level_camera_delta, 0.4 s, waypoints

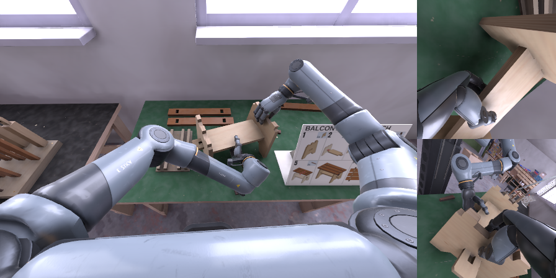R 264 487 464, -7 100 0, -93 -6 -37, 17, tips 17 27 123, 25 60 124, 6 60 124, -14 58 121. L 128 556 389, -7 -5 100, 9 -100 -4, 39, tips 17 -19 123, 26 -74 125, 6 -75 125, -15 -75 121. Base. Camera 1444, 0 81 59, 100 0 0

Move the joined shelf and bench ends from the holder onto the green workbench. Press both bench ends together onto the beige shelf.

R501482500500500500515t500492500i501510500m500511500r499513500 L505488443501498497514t500509500i501491500m500491500r499491500 B500500500
